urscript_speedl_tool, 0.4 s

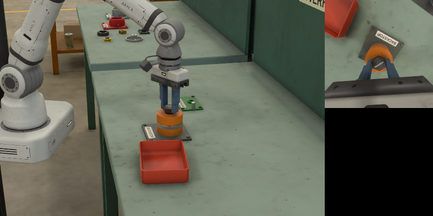R 20 593 1481, 0 100 0, -69 0 72, 34. Camera 680, 0 37 93, 100 0 0

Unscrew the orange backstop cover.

speedl(in_tool([0.001, 0.002, -0.003, -0.01, 0.00, -2.01]), a=5)
rq_move(255)
